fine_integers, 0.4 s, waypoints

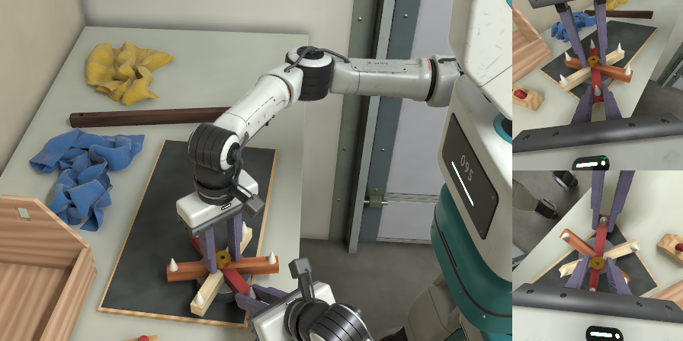R 534 -28 77, -1 -1 -100, 86 50 -1, 38. L 493 43 55, 41 -71 -58, -87 -50 0, 21. Base. Camera 540 700 940, -7 -74 -67, -100 9 0
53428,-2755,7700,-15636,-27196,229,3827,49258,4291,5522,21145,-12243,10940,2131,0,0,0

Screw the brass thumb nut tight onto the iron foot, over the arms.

53444,-2850,7699,-2489,-31286,128,3827,49270,4282,5443,21195,-12261,10903,37,-6,-6,2
